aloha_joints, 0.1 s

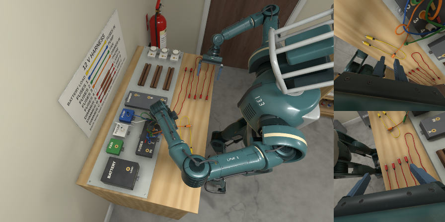R joints 22 101 -39 127 127 -53 108, 305 -274 150, 4 62 -79, 100 -9 -2, 110. L joints 95 31 -102 88 117 -83 84, 438 95 145, -32 -19 -93, 50 -86 0, 26. Torso joints 451. Base. Camera 386 553 1019, 10 -52 -85, -98 -21 1
[1.654, 0.538, -1.778, 1.539, 2.037, -1.441, 1.458, 0.23, 0.385, 1.756, -0.685, 2.221, 2.210, -0.929, 1.892, 1.00, 0.451, 0.000, 0.000, 0.000]

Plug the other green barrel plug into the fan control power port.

[1.582, 0.397, -1.802, 1.309, 2.034, -1.414, 1.367, 0.23, 0.387, 1.758, -0.684, 2.221, 2.214, -0.931, 1.892, 1.00, 0.450, 0.000, 0.000, 0.000]
